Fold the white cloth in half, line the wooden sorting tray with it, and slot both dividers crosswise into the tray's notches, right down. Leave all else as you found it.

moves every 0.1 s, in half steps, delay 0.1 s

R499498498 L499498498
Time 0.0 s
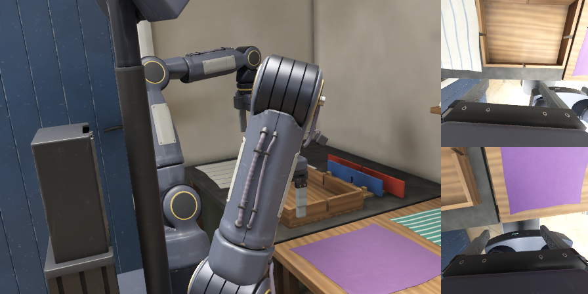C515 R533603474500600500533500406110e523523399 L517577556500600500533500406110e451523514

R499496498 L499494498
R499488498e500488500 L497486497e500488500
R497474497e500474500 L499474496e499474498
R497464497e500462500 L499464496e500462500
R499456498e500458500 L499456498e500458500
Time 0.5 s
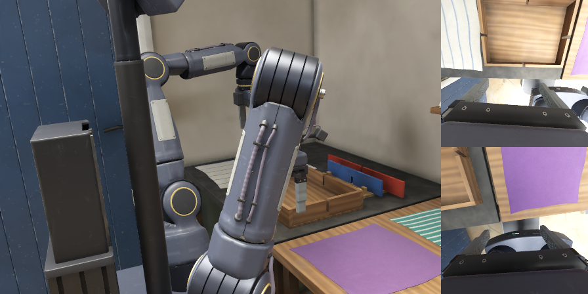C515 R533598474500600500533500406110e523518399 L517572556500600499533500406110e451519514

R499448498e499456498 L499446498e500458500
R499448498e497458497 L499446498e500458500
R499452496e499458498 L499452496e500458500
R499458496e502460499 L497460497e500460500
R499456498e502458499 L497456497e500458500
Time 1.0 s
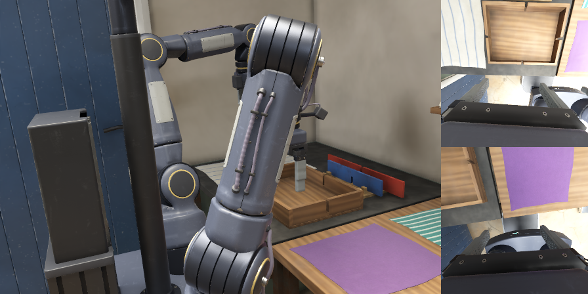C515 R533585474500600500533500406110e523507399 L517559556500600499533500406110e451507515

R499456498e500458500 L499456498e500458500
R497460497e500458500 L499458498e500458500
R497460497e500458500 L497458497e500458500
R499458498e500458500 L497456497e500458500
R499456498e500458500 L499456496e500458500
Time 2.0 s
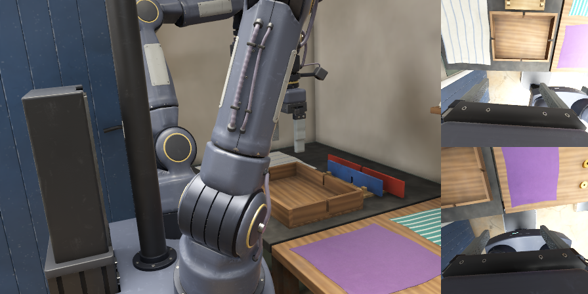C515 R533563474500600500533500406110e523484399 L517537556500600499533500406110e451485514

R499464498e501458502 L497464497e500458500
R499474498e501466502 L499474496e500464500
R497488497e501482502 L499488498e500482500
L499494498
hold
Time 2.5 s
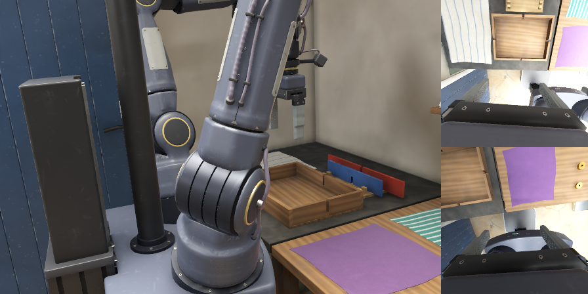C515 R533557474500600500533500406110e523477400 L517532556500600499533500406110e451478514

hold
hold
R502502499500496500500 L500506494500496500500
R506508500500490500493 L503516495500490500493
R510518502500480500500 L506530492500480500500
R511526504502470499487 L509540489502470499487
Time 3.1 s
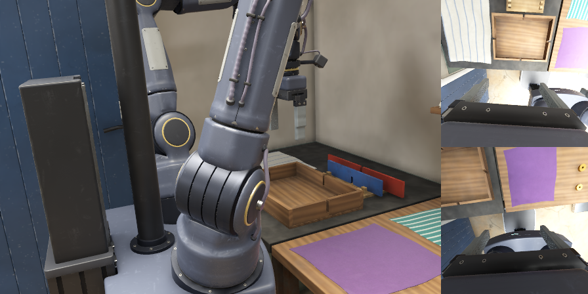C515 R534559475500600500538500408110e525478401 L518534555500600499538500408109e451478515

R515530505502466499500 L511548488502466499500
R516532507500464500482 L512552487500464500494
R516534507500464500500 L514554488500464500500
R518534506500464500494 L514552488500464500494
R515534505500464500500 L512552487502464499500
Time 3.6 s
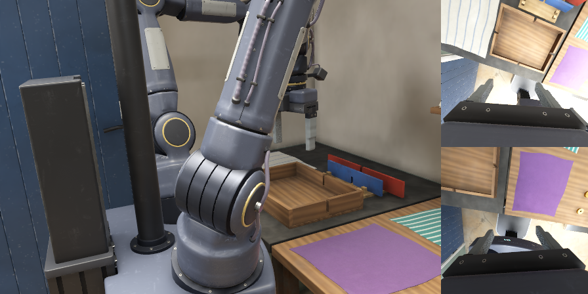C515 R538568477500600500566500425086e530481405 L522548553500600500566500425085e454478516

R515532505502464499494 L512552487502464499494
R515532505502464499500 L512554487500464500500
R518534506500464500494 L514554488500464500494
R518534508500464500500 L514554488502464499500
R516532507500464500494 L514552488500464497494
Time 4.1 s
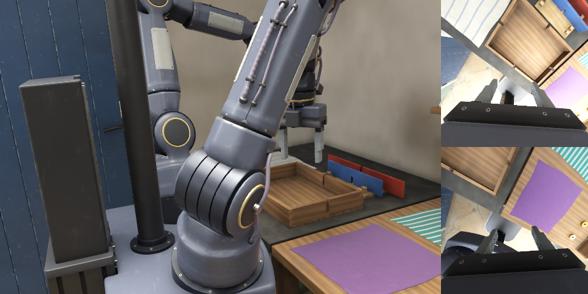C515 R543577479500600500587500451073e537485410 L526564550499600500587500451073e459479519

R515532505502464499500 L512552487499464498500
R518532506502464499494 L512552487500464500494
R518532506500464500500 L512552487502466499500
R516532507500466500494 L514552488502466499494
R515534505500464500500 L514552488500464500500
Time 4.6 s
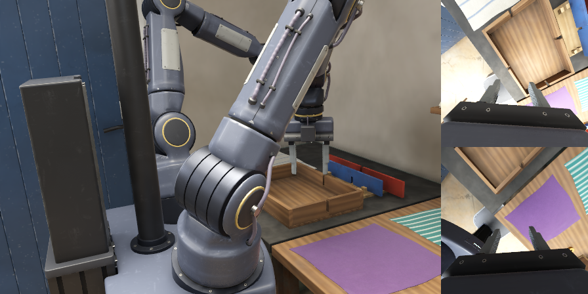C515 R548586482500600500599500483056e544490414 L529579547500600500599500483055e467480523

R516534507502464499494 L514554488500464500494
R516532507502464499500 L514554488502464499500
R516532507500464500495 L512552487502464499495
R515532505500466500500 L512550487500466500500
R515530505500468500500 L512546490500468500500
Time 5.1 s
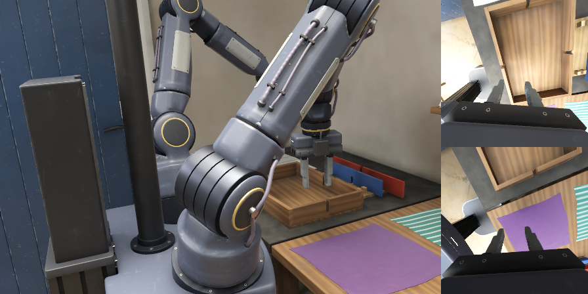C515 R553596484500600500599500517044e550497418 L533593545500600500599500517044e478484527

R511520504502476499500 L509534492502476499500
R506512500502486499500 L505520493500486497500
R502504499
R499500498500498500497 L499500498500498500497
L499498498
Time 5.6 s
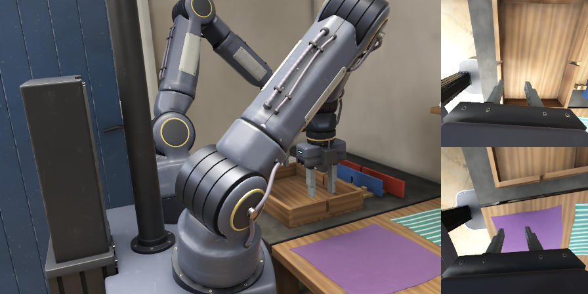C515 R555600485500600500595499532044e552499419 L535600543500600500595500532044e483485528

hold
hold
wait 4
R499498496 L499496496
hold
hold
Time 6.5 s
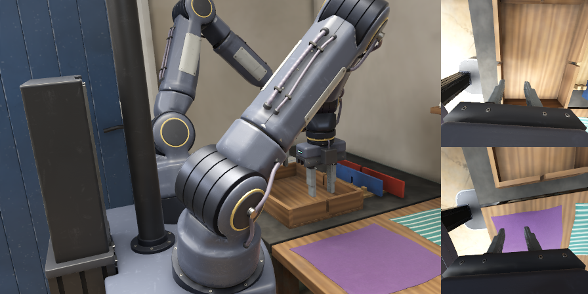C515 R555600485500600500595500533041e552499419 L535600543500600500595500532041e483485528

L497498497
hold
hold
B500505500
B500514501
B500524502
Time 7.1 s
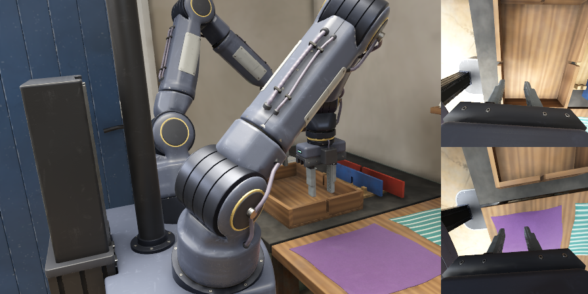C515 R554600487500600500595500533041e552499421 L534600545500600501595500532041e481485530

B499533503
B499542504
B499549504
B499556505
B499560505
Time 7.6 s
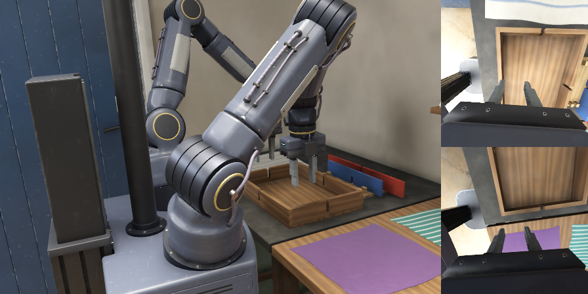C515 R545600511500600500594500534041e543499445 L524600569500600500594500533041e472485553

B499565506
B499569506
B499569506
B499568506
B499567506
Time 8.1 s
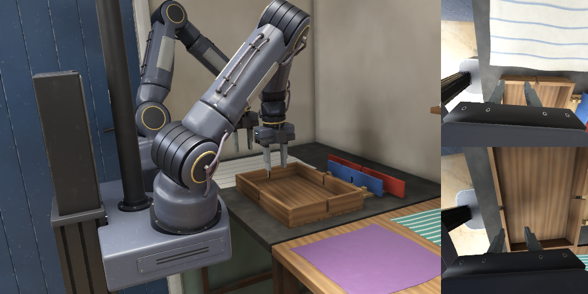C515 R531600547500600500593500536041e530499480 L508600604500600500593500536041e456485587

B499562505
B500559505
B500552505
B499546504
B499537503
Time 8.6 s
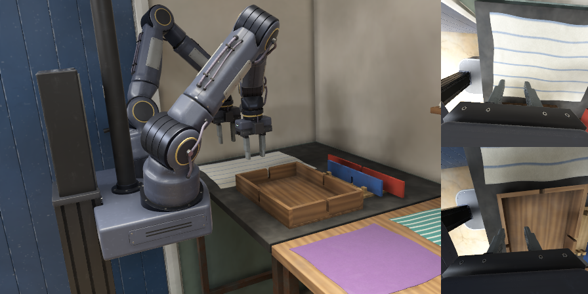C515 R518600576500600500593500538041e519499509 L495600633500600500593500537041e443485615

B500529502
B500519502
B500509501
B506504500
R499498496 B520505500
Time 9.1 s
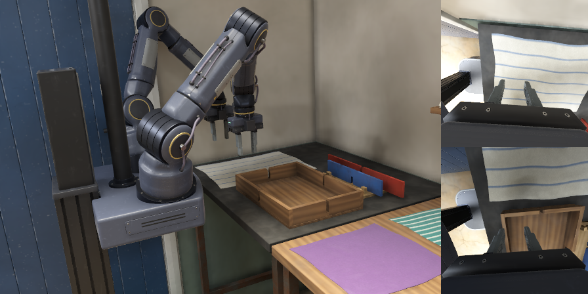C515 R515600585500600500592499538041e517499519 L491600642500600500593500538041e440485623

B535510500
B546513500
B550515500
B547514500
B538511499
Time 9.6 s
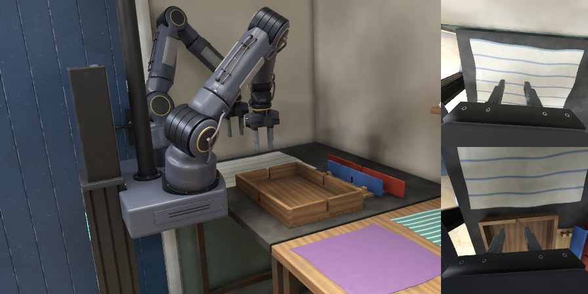C515 R536600602500600500592500538041e535499534 L512601659500600500593500538041e458485638

B525507499
hold
hold
hold
hold
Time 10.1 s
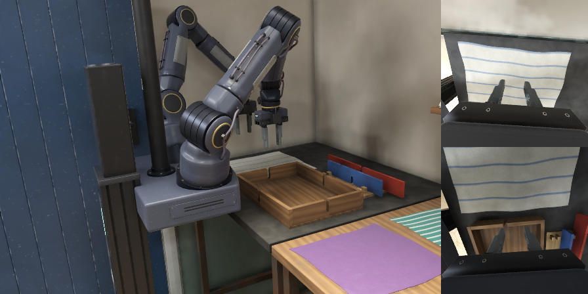C515 R538600603501600500592499538041e540499537 L514600660500600501593500538041e463485642

hold
hold
hold
R497512503 L497512503
R495530510 L495530510
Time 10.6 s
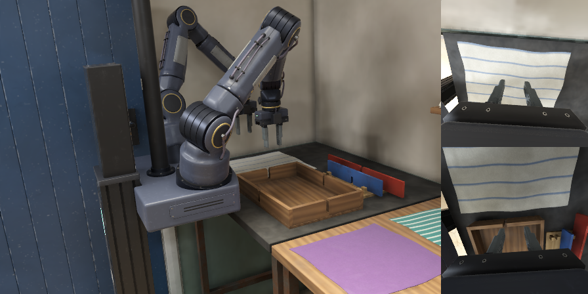C515 R538601604500600500592500538041e540500538 L515601661500600500593500538041e464485643

R490556519 L490556519
R485578529 L487576527
R485588531 L486588530
R487588527 L487586527
R489578520 L490576519
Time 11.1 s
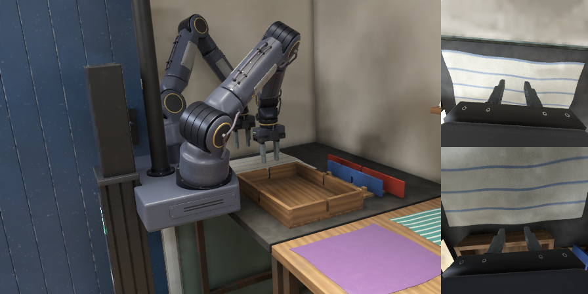C515 R535621612500600500592500538041e542511552 L512621668500600500593500538041e475495652

R492562512 L494560511
R495542504 L495542504
R499524498 L497522500
L499508498
hold
